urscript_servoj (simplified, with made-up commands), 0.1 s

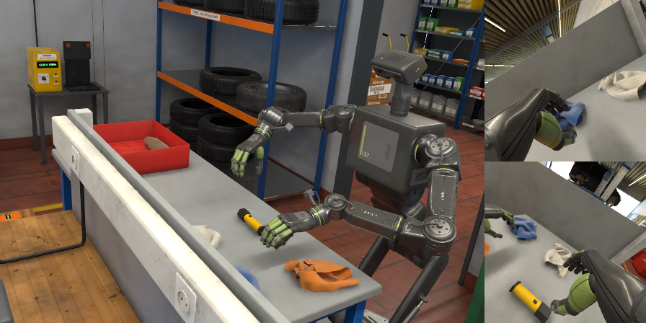R joints 66 58 -56 119 57 -68 50, 510 -186 1044, 14 20 -97, 97 17 18, 69, tips 15 5 124, 21 89 126, 4 89 126, -13 90 122, -27 91 109. L joints 54 38 -71 104 -2 -56 81, 606 99 945, 53 -18 -83, -84 1 -54, 44, tips 15 -20 124, 21 -78 125, 4 -81 125, -13 -80 122, -27 -82 109. Torso joints 431. Base. Camera 1393 1080 1670, -52 -78 -36, -84 53 8
right: servoj([1.1522, 1.0110, -0.9752, 2.0779, 0.9948, -1.1886, 0.8798])
right: rq_move(70)
right: set_thumb([0.015, 0.005, 0.124])
right: set_index([0.021, 0.089, 0.126])
right: set_middle([0.004, 0.089, 0.126])
right: set_ring([-0.013, 0.090, 0.122])
right: set_little([-0.027, 0.091, 0.109])
left: servoj([0.9506, 0.6559, -1.2317, 1.8229, -0.0292, -0.9825, 1.4166])
left: rq_move(138)
left: set_thumb([0.015, -0.020, 0.124])
left: set_index([0.021, -0.078, 0.125])
left: set_middle([0.004, -0.081, 0.125])
left: set_ring([-0.013, -0.080, 0.122])
left: set_little([-0.027, -0.082, 0.109])
set_torso([0.431])
set_base([0.000, 0.000, 0.0000])

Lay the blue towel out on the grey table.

right: servoj([1.1505, 1.0122, -0.9740, 2.0792, 0.9941, -1.1840, 0.8782])
right: rq_move(69)
right: set_thumb([0.015, 0.004, 0.124])
right: set_index([0.021, 0.090, 0.126])
right: set_little([-0.027, 0.092, 0.109])
left: servoj([0.9499, 0.6553, -1.2309, 1.8243, -0.0299, -0.9863, 1.4174])
left: rq_move(123)
left: set_thumb([0.015, -0.014, 0.124])
left: set_index([0.021, -0.080, 0.125])
left: set_middle([0.004, -0.079, 0.125])
left: set_little([-0.028, -0.082, 0.109])
